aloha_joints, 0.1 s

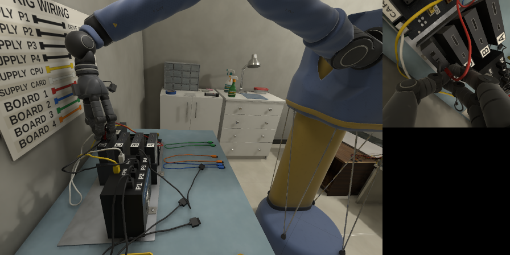R joints 152 66 101 53 64 51 95, 288 -1134 975, 27 20 -94, 57 76 32, 0, tips 0 -5 174, 15 13 179, -15 2 176. Torso joints 684. Base. Camera 787 -902 1231, -91 9 -41, 7 100 7
[2.651, 1.157, 1.758, 0.927, 1.120, 0.889, 1.662, 0.00, 0.000, -0.005, 0.174, 0.015, 0.013, 0.179, -0.015, 0.002, 0.176, 0.684, 0.000, 0.000, 0.000]

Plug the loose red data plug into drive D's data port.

[2.646, 1.159, 1.762, 0.928, 1.116, 0.884, 1.658, 0.00, 0.000, 0.020, 0.159, 0.015, -0.015, 0.165, -0.015, -0.017, 0.166, 0.684, 0.000, 0.000, 0.000]
